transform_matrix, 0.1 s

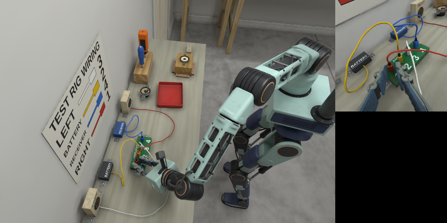R 529 463 49, 74 -36 -57, -43 -90 2, 23. Camera 310 846 902, 18 -60 -78, -95 -31 2
matrix: 0.518 -0.427 0.741 0.529 -0.230 -0.904 -0.361 0.463 0.824 0.016 -0.567 0.049; gripper: 0.023

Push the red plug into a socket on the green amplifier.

matrix: 0.518 -0.427 0.741 0.527 -0.230 -0.904 -0.361 0.464 0.824 0.016 -0.566 0.051
